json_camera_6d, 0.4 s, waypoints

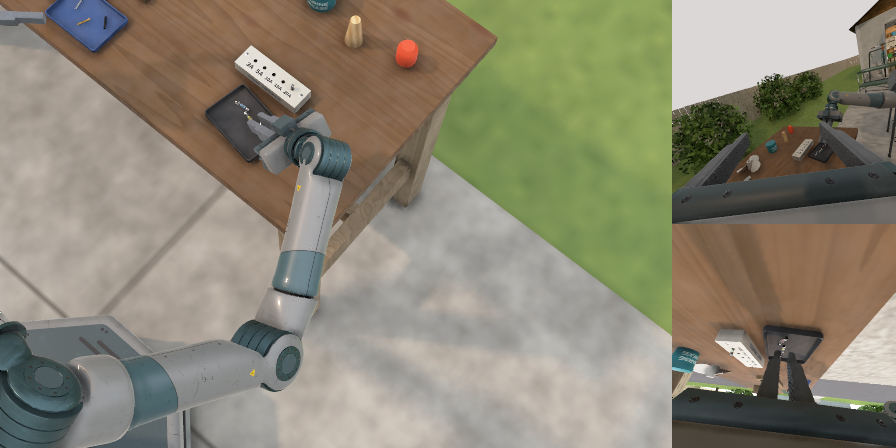R -146 -191 1684, -50 -32 81, -77 59 -24, 13. L -491 -407 1472, 99 2 10, 0 98 -17, 128. Camera 1567, 3 -34 -94
{"right": {"position": [-0.146, -0.191, 1.684], "rotation": [0.398, 0.743, 0.539, -0.772, 0.588, -0.241], "gripper": 0.013}, "left": {"position": [-0.491, -0.407, 1.472], "rotation": [0.105, -0.172, -0.979, 0.002, 0.985, -0.173], "gripper": 0.128}}

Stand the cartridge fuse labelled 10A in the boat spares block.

{"right": {"position": [-0.157, -0.203, 1.699], "rotation": [0.402, 0.740, 0.539, -0.767, 0.594, -0.244], "gripper": 0.013}, "left": {"position": [-0.491, -0.407, 1.472], "rotation": [0.105, -0.171, -0.980, 0.002, 0.985, -0.172], "gripper": 0.128}}
